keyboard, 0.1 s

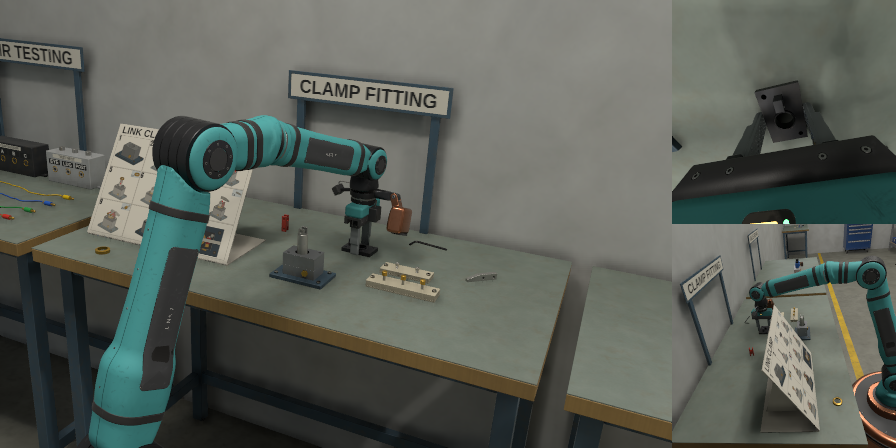R 95 608 1550, 0 100 0, 47 0 89, 52. Camera 1482, 2 34 94, 100 -5 0

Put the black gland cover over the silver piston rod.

> r5 x10
